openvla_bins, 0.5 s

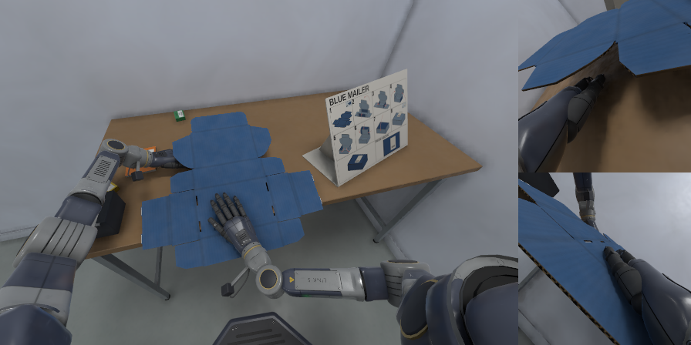R -101 172 666, -33 -2 94, -44 -88 -18, 30, tips 56 104 74, 27 144 96, 4 154 102, -18 145 97, -40 123 85. L -298 6 781, 20 56 80, -81 56 -19, 30, tips 56 -104 75, 27 -144 97, 4 -154 102, -18 -145 97, -39 -121 88. Base. Head -8 48. Camera 1358, 0 -67 -74

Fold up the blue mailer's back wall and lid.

130 134 125 100 133 123 80 128 128 128 128 128 128 128 129 126 128 128 128 128 128 128 136 123 129 128 127 129 79 128 128 128 128 128 128 128 128 128 128 128 128 128 128 128 128 128 128 128 128
